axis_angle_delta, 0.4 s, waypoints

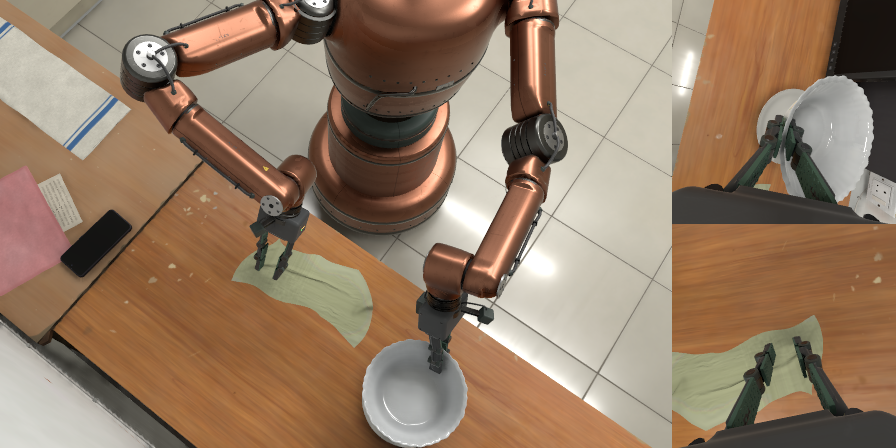R 572 -405 800, 37 -31 -88, -60 -80 2, 34. L 852 -83 867, 48 -3 -88, 63 -68 37, 6. Camera 1066 -331 2257, -36 6 -93, 15 99 0

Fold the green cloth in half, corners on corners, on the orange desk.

right position: -2.0 -2.8 0.0; rotation: 0.02 -0.12 -0.99 15.4; gripper: 3.3
left position: 0.0 0.0 0.2; rotation: -0.72 -0.69 0.00 0.8; gripper: 0.0
